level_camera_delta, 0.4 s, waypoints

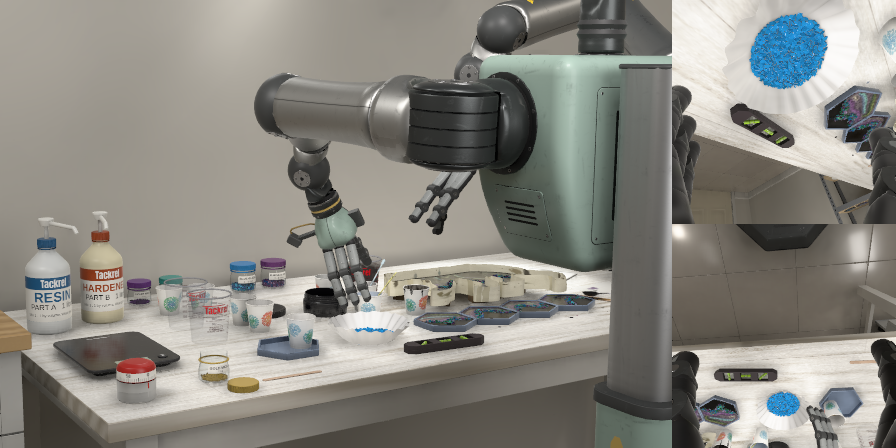R 226 266 1721, 0 100 0, -85 0 -53, 126, tips 0 -76 145, 23 103 129, 0 74 147, -23 103 129. L 48 416 1990, 41 89 21, 17 -30 94, 126, tips 0 76 145, 23 -74 147, 0 -74 147, -23 -74 147. Camera 548, 0 16 99, 100 -1 0

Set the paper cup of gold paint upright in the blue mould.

R500499500500500500500t500500500i500500500r500500500 L415472479477485538500
